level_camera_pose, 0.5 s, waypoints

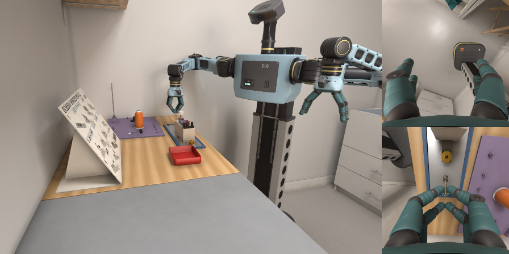R -85 299 1315, 0 100 0, -93 0 -36, 3, tips 18 -9 132, 19 10 131, -19 7 131, -19 -8 131. L 468 187 805, 0 100 0, -71 0 70, 112, tips 19 66 131, 19 -66 131, -19 -66 131, -19 66 131. Base. Camera 406, 1 29 96, 100 -2 0
R479575579500600500407500464003t500500500i500500500m500500500r500500500 L617547451500600500429500570112t500500500i500500500m500500500r500500500 B500500500

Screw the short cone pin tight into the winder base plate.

R484575577500600500443500583000t500511495i500484492m500485493r500515493
